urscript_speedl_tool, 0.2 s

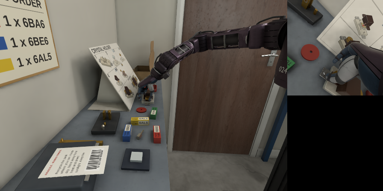R 5 279 656, 0 100 0, -100 0 9, 18, tips 12 17 104, 13 59 105, 5 36 62, -9 34 55, -18 33 50. Base. Camera 310, 0 37 93, 100 0 0

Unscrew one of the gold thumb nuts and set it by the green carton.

speedl(in_tool([-0.048, 0.003, 0.002, 0.00, 0.00, 0.00]), a=5)
rq_move(194)
set_thumb([0.000, 0.000, 0.000])
set_index([0.000, 0.000, 0.000])
set_middle([0.000, 0.000, 0.000])
set_ring([0.000, 0.000, 0.000])
set_little([0.000, 0.000, 0.000])
set_base([0.000, 0.000, 0.00])
